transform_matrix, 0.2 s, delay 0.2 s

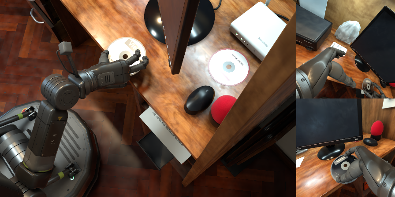R 471 -146 846, 60 49 -63, 69 -72 10, 85, tips 16 -4 125, 24 86 126, 6 106 124, -10 42 56, -22 42 50. L 489 152 1038, 22 -82 -53, -87 -41 28, 96, tips 15 12 123, 21 -106 124, 4 -106 125, -13 -107 122, -28 -104 102. Camera 296 -531 1658, 17 28 -94, 78 -62 -4
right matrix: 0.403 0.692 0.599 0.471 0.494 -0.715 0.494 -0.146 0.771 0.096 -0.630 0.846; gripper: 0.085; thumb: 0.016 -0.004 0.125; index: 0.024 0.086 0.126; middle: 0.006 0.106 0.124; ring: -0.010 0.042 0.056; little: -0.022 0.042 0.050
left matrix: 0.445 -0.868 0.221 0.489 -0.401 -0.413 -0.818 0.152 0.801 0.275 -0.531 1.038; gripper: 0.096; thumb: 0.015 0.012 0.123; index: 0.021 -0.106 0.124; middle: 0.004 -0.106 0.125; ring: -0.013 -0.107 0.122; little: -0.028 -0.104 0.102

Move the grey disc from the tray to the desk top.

right matrix: 0.462 0.701 0.544 0.514 0.519 -0.711 0.475 -0.125 0.719 0.063 -0.692 0.821; gripper: 0.070; thumb: 0.016 0.010 0.126; index: 0.024 0.086 0.127; middle: 0.006 0.093 0.125; ring: -0.011 0.043 0.056
left matrix: 0.444 -0.868 0.221 0.489 -0.401 -0.413 -0.818 0.152 0.801 0.275 -0.532 1.038
